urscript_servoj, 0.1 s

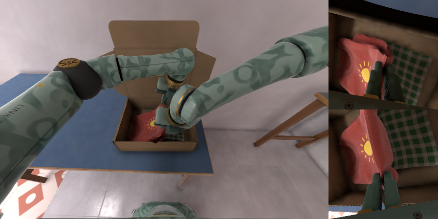R joints 122 19 -115 128 86 -64 137, 413 -1 925, 32 28 -91, 0 -96 -29, 6. L joints 102 -2 -95 67 126 -124 112, 543 1 925, 7 28 -96, 1 -96 -28, 6. Torso joints 261. Base. Head 0 49. Camera 177 0 1293, 66 0 -75, 0 -100 0
servoj([2.1276, 0.3354, -2.0059, 2.2277, 1.5094, -1.1222, 2.3828]) # right
rq_move(241) # right
servoj([1.7823, -0.0404, -1.6560, 1.1712, 2.2060, -2.1664, 1.9526]) # left
rq_move(240) # left
set_torso([0.261])
set_base([0.000, 0.000, 0.0000])
set_head([0.0009, 0.8507])

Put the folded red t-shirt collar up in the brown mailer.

servoj([2.1102, 0.3384, -2.0405, 2.2340, 1.4843, -1.1413, 2.3981]) # right
rq_move(244) # right
servoj([1.7407, -0.0545, -1.6397, 1.1620, 2.1329, -2.1113, 1.9248]) # left
rq_move(244) # left
